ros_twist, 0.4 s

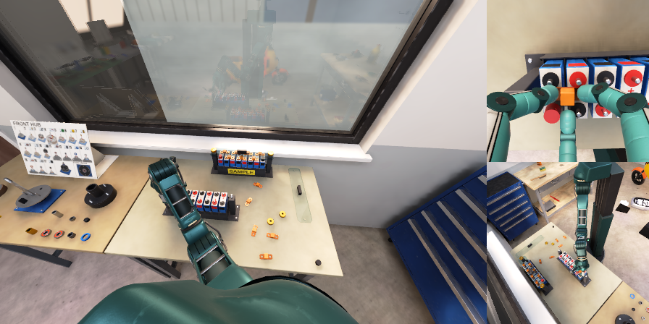R 248 499 986, 11 6 -99, -4 -100 -7, 25, tips 0 -21 152, 18 11 152, -18 10 152. Base. Head 34 46. Camera 96 45 1571, 58 39 -72, 56 -83 0

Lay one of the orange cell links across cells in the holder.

twist: {linear: {x: 0.000, y: 0.000, z: 0.000}, angular: {x: 0.00, y: 0.00, z: 0.00}}
gripper: {position: 0.023}
thumb: {thumb_x: 0.000, thumb_y: 0.008, thumb_z: 0.001}
index: {index_x: -0.006, index_y: -0.002, index_z: 0.000}
middle: {middle_x: 0.004, middle_y: -0.004, middle_z: 0.002}
cmd_vel: {linear: {x: 0.000, y: 0.000}, angular: {z: 0.000}}
head: {pan: 0.00, tilt: 0.00}
